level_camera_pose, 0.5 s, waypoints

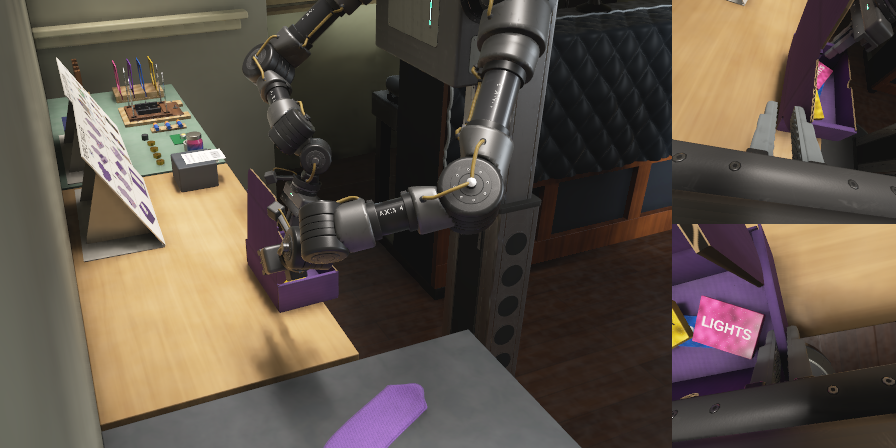R -123 819 1441, -35 93 -15, -41 -1 91, 9. L -118 715 1167, -33 57 75, 91 -1 41, 16. Base. Camera 1650, 0 48 88, 100 1 0
R469705610465593485459499591009 L470679542467557575591499541016 B500500500

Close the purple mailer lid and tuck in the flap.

R469705610465593485459499591000 L473679550467557575591500541040
